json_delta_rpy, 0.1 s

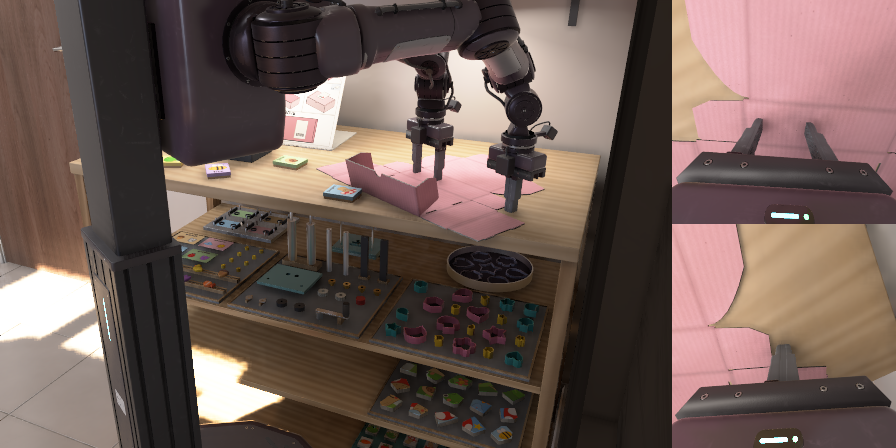R 616 -198 12, 0 -1 -100, 0 -100 1, 0. L 623 58 15, 1 0 -100, 0 -100 0, 60. Base. Camera -398 -963 506, 54 74 -40, 81 -59 0

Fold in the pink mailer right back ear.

{"right": {"position": {"x": -0.1, "y": 3.9, "z": 1.0}}}
